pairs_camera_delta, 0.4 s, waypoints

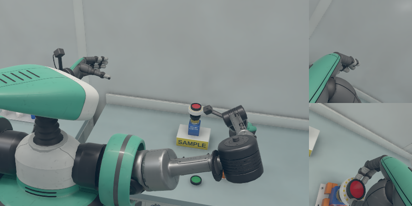R 292 149 1520, -1 83 56, 54 -47 70, 36, tips 15 21 124, 23 72 125, 6 71 124, -10 42 58, -21 41 52. L -170 -122 1497, 96 8 26, 17 57 -81, 96, tips 15 12 123, 21 -106 124, 4 -106 125, -13 -107 122, -28 -104 102. Base. Camera 1126, 1 -82 -57

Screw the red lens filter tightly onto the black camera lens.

R: position x=-2 y=-3 z=+3 rotation rx=+0.3 ry=+33.1 rz=+21.9 grip=-16 thumb thumb_x=+3 thumb_y=+11 thumb_z=-2 index index_x=+0 index_y=-6 index_z=+0 middle middle_x=+0 middle_y=-3 middle_z=-1 ring ring_x=+0 ring_y=+1 ring_z=-1 little little_x=+0 little_y=+1 little_z=-1 | L: position x=+0 y=+0 z=+0 | base forward=+0 left=+0 turn_left=+0.0
